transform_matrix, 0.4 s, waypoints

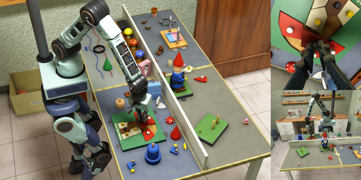R 312 -308 79, 12 15 -98, -73 68 1, 13. Base. Camera -72 -1471 1441, 21 69 -69, 95 -30 -2
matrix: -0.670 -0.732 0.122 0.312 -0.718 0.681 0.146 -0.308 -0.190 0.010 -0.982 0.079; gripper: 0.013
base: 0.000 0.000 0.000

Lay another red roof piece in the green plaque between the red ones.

matrix: -0.671 -0.732 0.122 0.312 -0.717 0.682 0.143 -0.308 -0.188 0.009 -0.982 0.076; gripper: 0.000
base: 0.000 0.000 0.001
